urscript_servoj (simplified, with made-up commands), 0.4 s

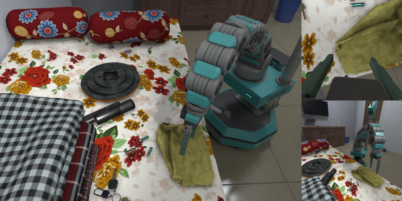R joints -17 18 -5 5 6 31 83, 712 304 128, 17 8 -98, -82 -53 -19, 78. Torso joints 211. Camera 1035 641 771, -34 -62 -70, -87 49 -1
servoj([-0.2888, 0.3140, -0.0849, 0.0880, 0.1022, 0.5480, 1.4515])
rq_move(6)
set_torso([0.211])

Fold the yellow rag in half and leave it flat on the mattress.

servoj([-0.2586, 0.3076, -0.0890, 0.0966, 0.1321, 0.5597, 1.1766])
rq_move(40)
